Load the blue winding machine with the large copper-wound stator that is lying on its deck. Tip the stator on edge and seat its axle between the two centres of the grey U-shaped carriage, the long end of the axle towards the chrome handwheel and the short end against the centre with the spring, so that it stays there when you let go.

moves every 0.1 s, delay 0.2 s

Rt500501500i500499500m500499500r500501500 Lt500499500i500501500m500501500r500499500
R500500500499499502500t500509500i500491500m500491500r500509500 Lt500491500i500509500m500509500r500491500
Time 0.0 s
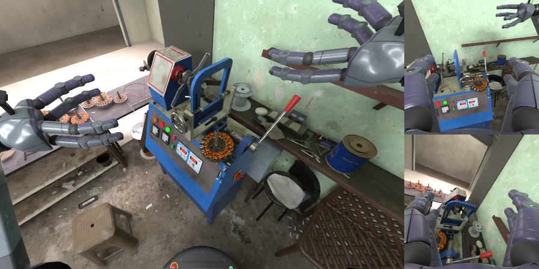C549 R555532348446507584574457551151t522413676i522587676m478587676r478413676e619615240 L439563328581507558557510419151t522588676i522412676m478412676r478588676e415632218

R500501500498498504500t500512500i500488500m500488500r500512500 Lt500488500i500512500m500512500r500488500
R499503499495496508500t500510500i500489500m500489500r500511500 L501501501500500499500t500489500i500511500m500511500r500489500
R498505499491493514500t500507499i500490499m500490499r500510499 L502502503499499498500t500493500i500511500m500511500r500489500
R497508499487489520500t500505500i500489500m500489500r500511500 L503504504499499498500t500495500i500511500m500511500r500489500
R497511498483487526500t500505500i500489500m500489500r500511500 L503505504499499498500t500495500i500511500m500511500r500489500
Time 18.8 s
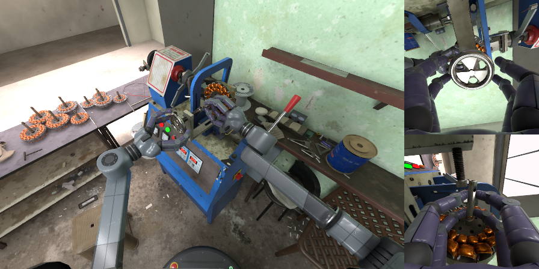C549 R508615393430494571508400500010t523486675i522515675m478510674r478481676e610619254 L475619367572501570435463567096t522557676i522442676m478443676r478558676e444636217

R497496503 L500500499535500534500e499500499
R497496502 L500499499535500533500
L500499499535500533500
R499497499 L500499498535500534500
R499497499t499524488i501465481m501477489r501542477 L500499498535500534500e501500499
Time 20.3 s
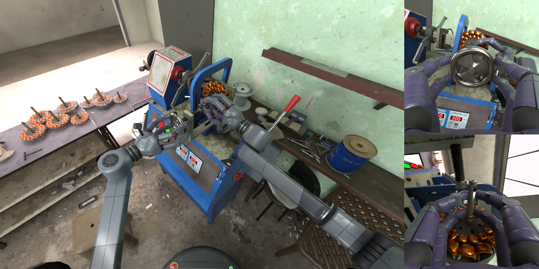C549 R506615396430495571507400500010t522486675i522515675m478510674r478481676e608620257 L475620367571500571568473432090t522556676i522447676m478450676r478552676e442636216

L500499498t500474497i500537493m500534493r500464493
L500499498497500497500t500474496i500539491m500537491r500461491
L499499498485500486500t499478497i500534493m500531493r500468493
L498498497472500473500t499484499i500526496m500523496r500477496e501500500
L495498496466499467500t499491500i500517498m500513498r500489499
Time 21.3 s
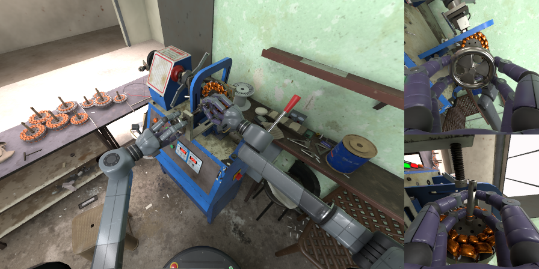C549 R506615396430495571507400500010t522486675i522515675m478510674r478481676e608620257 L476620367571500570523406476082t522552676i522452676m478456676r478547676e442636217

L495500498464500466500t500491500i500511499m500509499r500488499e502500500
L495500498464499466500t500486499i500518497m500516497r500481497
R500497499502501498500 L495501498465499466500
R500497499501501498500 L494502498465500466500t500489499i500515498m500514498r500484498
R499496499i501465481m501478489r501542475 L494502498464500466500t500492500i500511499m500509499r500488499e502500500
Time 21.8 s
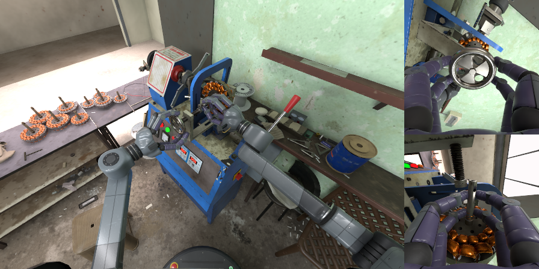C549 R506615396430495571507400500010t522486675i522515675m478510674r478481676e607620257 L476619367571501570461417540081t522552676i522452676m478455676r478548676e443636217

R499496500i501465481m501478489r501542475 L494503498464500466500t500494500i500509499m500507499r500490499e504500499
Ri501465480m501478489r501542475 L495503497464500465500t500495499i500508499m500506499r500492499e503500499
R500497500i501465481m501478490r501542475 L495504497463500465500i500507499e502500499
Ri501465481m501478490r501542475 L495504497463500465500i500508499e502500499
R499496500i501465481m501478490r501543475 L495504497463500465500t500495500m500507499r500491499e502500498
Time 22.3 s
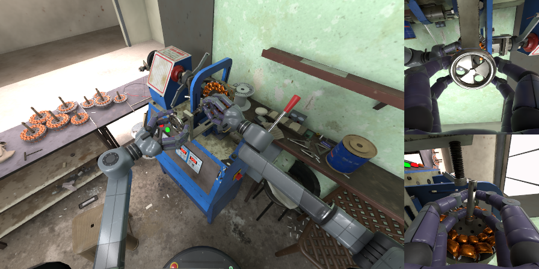C549 R507615396431495572507400501010t522486675i522515675m478510674r478481676e608620257 L475619367572500570430495572081t522552676i522452676m478455676r478549676e444636218

R500496500i501465481m501478490r501543475 L496504496462500464500r500492499e503500498
R500496500i501465481m501478490r501543475 L496504496462500464500t500497500i500508499m500506499r500494499e503499498
R500496500i501465481m501478489r501543475 L496504496464500465500i500507499e503499498
R500495499i501465481m501478489r501543475 L497503495464500466500t500498500m500506500r500495500e504499497
R500496499i501465480m501478489r501543474 L497503495464500466500
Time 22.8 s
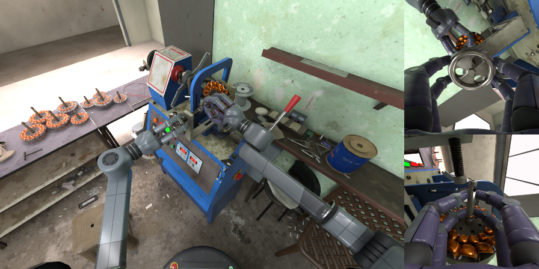C549 R507615397431495572507400501010t522486675i522515675m478511675r478481676e608619257 L475619367571500570457579544081t522551676i522450676m478453676r478548676e446636218

R500496499i501465481m501478490r501543475 L497502495465500465500i500509499m500508499
R501496499i501465481m501478490r501543475 L497502495465500465500t500498500m500510499r500494499
R501496500i501465481m501479490r501543475 L498502495465501466500e505499499
Ri501465480m501479489r501543474 L497501495465501466500m500509499e506499499
R501496500i501465480m501479489r501543474 L497501495464500465500m500508499r500495499e506499498
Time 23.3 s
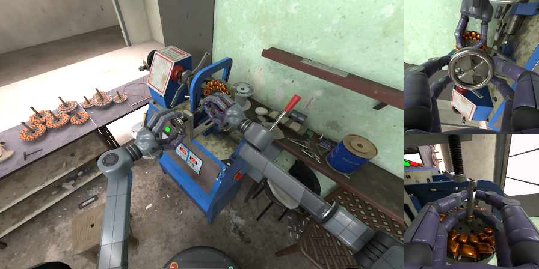C549 R508615397430495572507400501010t522486675i522515675m478510675r478481676e608619257 L475619367571500570519596481082t522550676i522450676m478452676r478547676e448636217

Ri501465481m502479490r501543474 L497501495464500465500
Ri501465481m502479490r501543474 L497501495465500465500i500508499
Ri501465481m502479490r501543474 L497501496472500472500m500509499
Ri501465481m502479490r501543474 L497501496485500486500i500509499
Ri501465481m502479490r501543474 Li500510499
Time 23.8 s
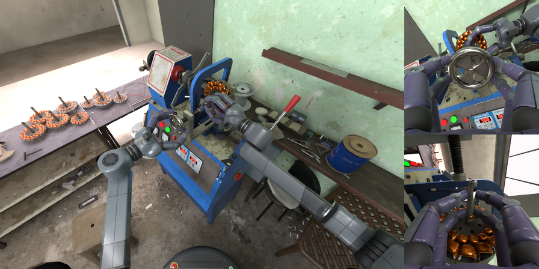C549 R508615397430495572507400501010t522486675i522515675m478510674r478481676e609619258 L475619367571500570565538434082t522550676i522450676m478453676r478548676e451636218

Ri501465481m502479490r501543474 Lt500497500r500494499
Ri501465481m502479490r501543474 Lr500493499
R502496500503501498500i501465481m502479490r501543474
R502497500504501497500i502465481m502479490r501543474
R503499501506500496500i502465481m502480491r501543474
R503500501507500495500i502465481m502480491r501544474
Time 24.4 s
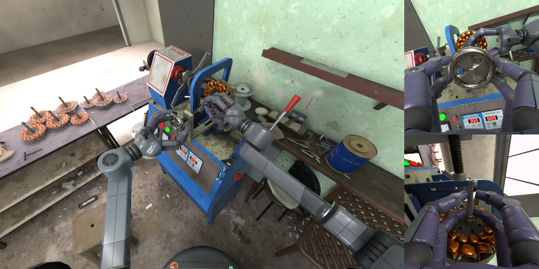C549 R508615397431495572507400500010t522486675i522515675m478510674r478481676e608619258 L475619367571500570567528432081t522551676i522450676m478453676r478548676e451636218

R502500500507501494500i502465481m502480491r501543474
R502500500506501493500i502465481m502480491r501544474
R502500501506501493500i502465481m502480491r501544474
R502500500506500494500i502465481m502480491r502544474
R502500500506500495500i502465481m502480491r502544474
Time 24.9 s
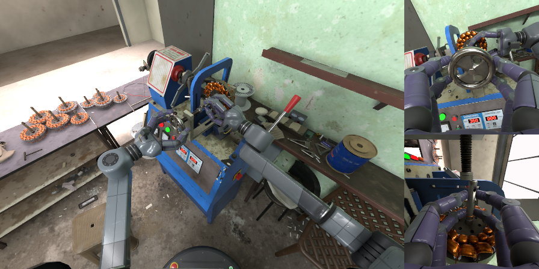C549 R508617398430495571501400493010t523486675i522515675m478510675r478481676e607620257 L475619367571500570567528432081t522551676i522450676m478453676r478548676e451636218

R501499500505501496500i502465481m502479491r502544474
R501498499504501496500i502465480m502479490r502543473
Ri502465480m502479490r502543473
R500497499503500497500i502465480m502479490r502544473
Ri502465481m502479490r502543474
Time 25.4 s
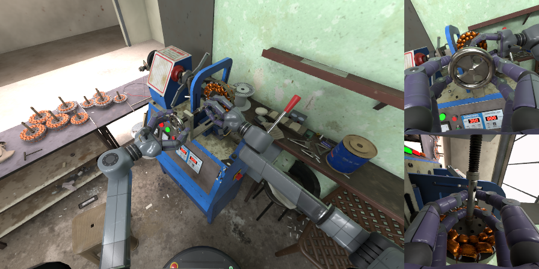C549 R508619397430495571496401488010t522486675i522515675m478511675r478481676e607621257 L475619367571500570567528432081t522551676i522450676m478453676r478548676e451636218

Ri502465481m502479490r502543474
Ri502465481m502479491r502543474
Ri502465480m502479490r502544473
Ri502465480m502479490r502544473
R499496498i502465481m502479490r502544473
Ri502465481m502479490r502544473
R498496497i502465481m502479490r502544473
R498496497503501498500i502465480m502479490r502544473
R498496497i502465480m502479490r502544473
R498496497i502465481m502480490r502544473
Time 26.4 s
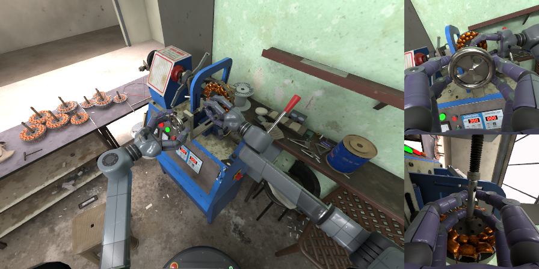C549 R508619397430495571495401488010t522486675i522515675m478511675r478481675e606621257 L475619367571500570567528432081t522551676i522450676m478453676r478548676e450636218

Ri502465481m502480490r502544473
R499496497i502465481m502480491r502544473
R498496497i502465481m502480491r502544473
Ri502465481m502480491r502544473
Ri502465481m502480491r502544473
Ri502465481m502480491r502544473 Li500508500r500494500
Ri502465481m502480491r502544473
Ri502465481m502480491r502544473
Ri502465481m502480491r502544473 Li500510499r500493499
R499496497i502465481m502480491r502544473 Lm500509499
Ri502465481m502480491r502544473
R500496498i502465481m502480491r502544473
Ri502465481m502480491r502544473
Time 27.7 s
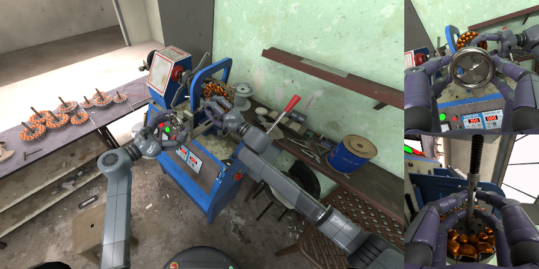C549 R507619397430494572495401487010t522486675i522516675m478511675r478481675e605621256 L475619367571500570567528432081t523551676i522450676m478453676r478548676e450636218

R500496498502500498500i502465481m502480491r502544473
R499496497i502465481m502480491r502544473
Ri502465481m502480491r502544473
Rt498523489i502465481m502480491r502544473
R499496497i502465481m502480491r502544473
Ri502465481m502480491r502544473
Ri502465481m502480491r502544473
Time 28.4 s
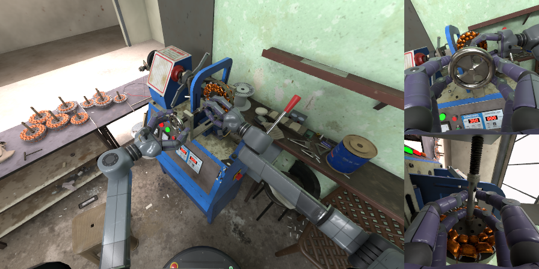C549 R507619397430495571495401488010t522486675i522515675m478511675r478481675e606621256 L475619367571500570567528432081t523551676i522450676m478453676r478548676e451636218

R499496498i502465481m502480491r502544473
Ri502465481m502480491r502544473
Ri502465481m502480491r502544473
Ri502465481m502480491r502544473
Ri502465481m502480491r502544473
R499495497i502465481m502480491r502544473
R499494497i502465481m502480491r502544473
Ri502465481m502480491r502544473
Ri502465481m502480491r502544473
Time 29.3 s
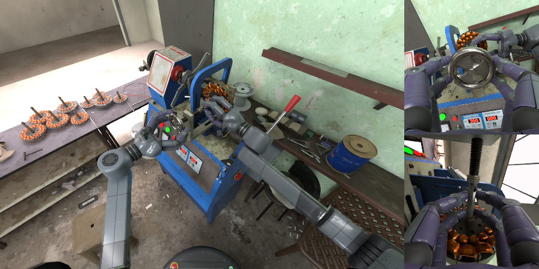C549 R507619396430495571495401488010t522486675i522515675m478511675r478481676e606621256 L475619367571500570567528432081t523551676i522450676m478453676r478548676e451636218

Ri502465481m502480491r502544473
Rt499524488i502465481m502480491r502544473 L498500496501499501500
Ri502465481m502481491r502544473 L498500496513499512500e502499497
Ri502465481m502481491r502544473 L498500496528500526500e499500498
Ri502465481m502480491r502544473 L498500496535500533500i500508499m500507499e497500498
Ri502465481m502480491r502544473 L498500495536500535500e496500497
Ri502465481m502481491r502544473 L498501495536500535500r500495499e495500497
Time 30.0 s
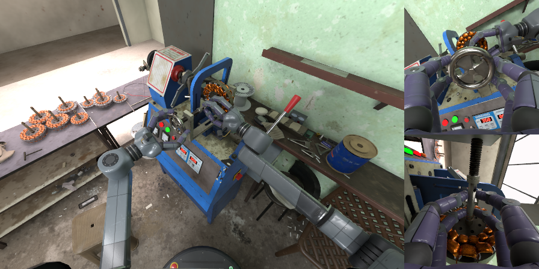C549 R507619396430495571495401488010t522486675i522515675m478511675r478481675e606621256 L475619367571499570560553440081t523551676i522450676m478454676r478548676e451636218

Ri502465481m502481491r502544473 L498501495536500534500r500495500e496499497
Ri502465481m502480491r502544473 L498501495536499534500t499498500m500507500r500496500e496499496
Rt500525487m500470481r500539480 L498501495536499535500e496500496
L498501495536500535500i500508500e497500497
L498501495536500534500m500508499e497499498
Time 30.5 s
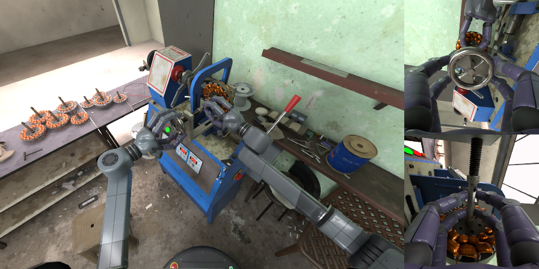C549 R507619396430495571495401488010t522486675i522515675m478511675r478481676e606621255 L475619367571499570505600496082t522550676i522449676m478452676r478547676e448636218

Ri500466482m500473484 L498502495536500534500i500510500m500509499e496499497
R500496497502500499500 L498502495535500534500i500511499e496500497
L498502495535500535500m500508499r500495500e497500498
L498503496536500535500e497500498
R500496498 L497502496536500534500r500494499e497499498
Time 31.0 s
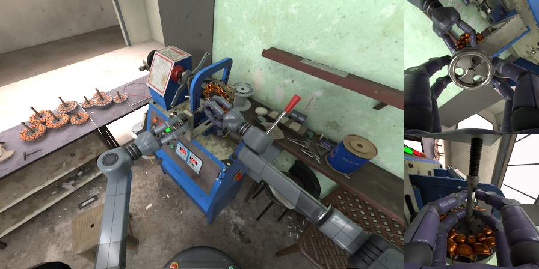C549 R507618396430494571495401487010t523485675i522515675m478509674r478479676e606621256 L475619367572500570447564555082t522550676i522450676m478452676r478548676e446636218

L497502496536500534500i500508499e497499498
L497502496536500535500i500507499m500507499e496500498
L496502496535500535500e496500498
L496502497535500534500m500508499e496499498
R501496498 L496501497536500534500t500497499r500491499e497499498
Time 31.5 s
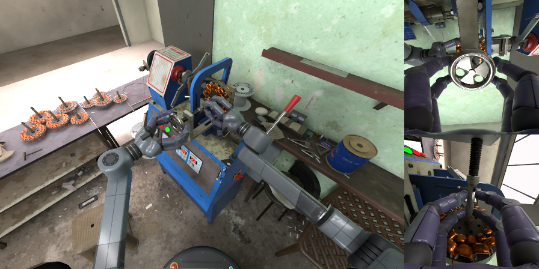C549 R507618397430494571495401487010t523485675i522515675m478509674r478480676e606621256 L475619367571500570432475569080t522551676i522452676m478453676r478549676e444636217

L496501496536500535500t500496499i500507499m500509498r500490499e497500498
L497501496536500535500e497500498
Rm500474485r500541478 L496501496536500535500m500508499r500491499e497499498
L496501496536500535500i500505500m500506499e497499498
L497500496535500534500t500496500e498499498
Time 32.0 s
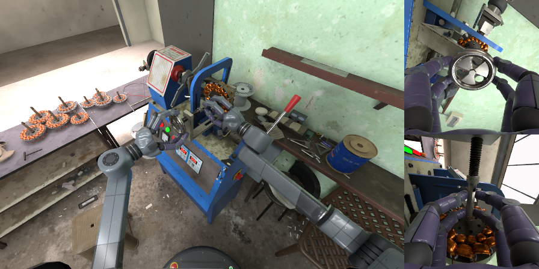C549 R507618397430494571495401487010t523485675i522515675m478509674r478480676e606621256 L475619367571500570474407527079t522551676i522453676m478454676r478550676e443636217

L497500496535500534500m500507499e498499498
L497500496536500535500e498500498
L497501495536500535500e498500498
L497501495535500535500t500497500i500503500m500504500r500494500e498499498
R500496498 L497501495535500535500t500499500i500501500m500501500r500499500e498499498
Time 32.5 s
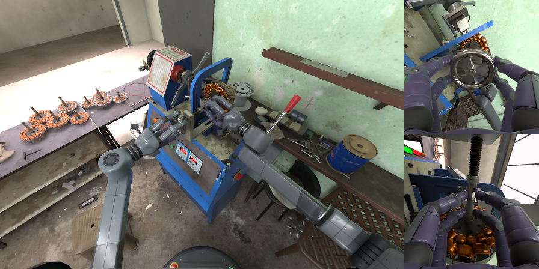C549 R507618397430494571495401487010t523485675i522515675m478509674r478480676e606621256 L475619367571500571537415463080t522552676i522453676m478454676r478550676e442636216

L497501495532500531500t500501500i500499500m500499500r500502500
Ri501467482m501475486r501541478 L497500496519500519500t500502500i500498500m500498500r500503500
L498500497507500507500t500503500i500498500m500497500r500504500
Lt500505500i500493500m500492500r500506500
L499499497t499505500i500492499m500490499
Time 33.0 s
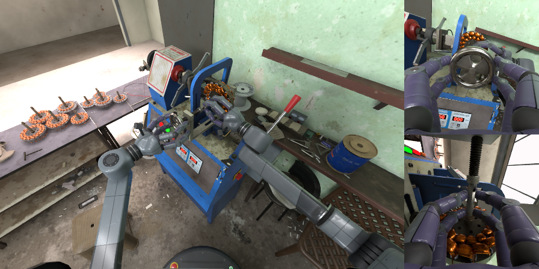C549 R507618397430494571495401487010t523485675i522515675m478509674r478480676e606621256 L475619367571500571569478431086t523554676i522449676m478452676r478551676e442636216

Lm500493500
Lt500499500i500498500m500497500
L500498498
L500498497i500501500
L500498497
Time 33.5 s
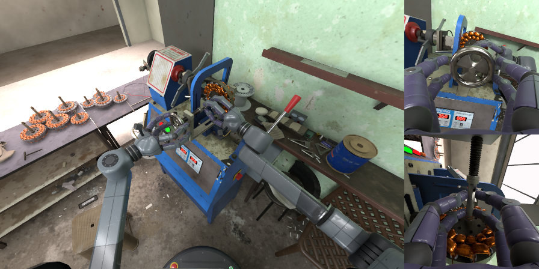C549 R507618397430494571495401487010t523485675i522515675m478509674r478480676e606621256 L475620367571500571569479431099t522559676i522441676m478442676r478557676e442636216

hold
Ri501467483m501475487r501542478
hold
L500499498493500493500
L500499498479500479500
L500499498469500470500e502500501
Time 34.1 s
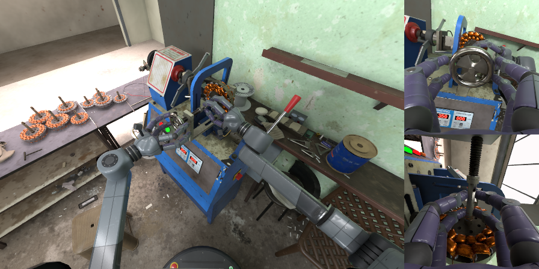C549 R507618397430494571495401487010t523485675i522515675m478509674r478480676e606621256 L475619366571500571569479431096t522558676i522443676m478442676r478557676e441636216

Ri501467482m501475486r501542477 L500499499465500467500
Ri501467482m501475486r501542477 L500498499465500466500
Ri501467483m501475487r501542477 L500498498465500466500e503500500
Ri501467483m501476487r501542477 L500499498465500466500
Rt499526486i501467483m501476487r501542477 L500499498465500466500
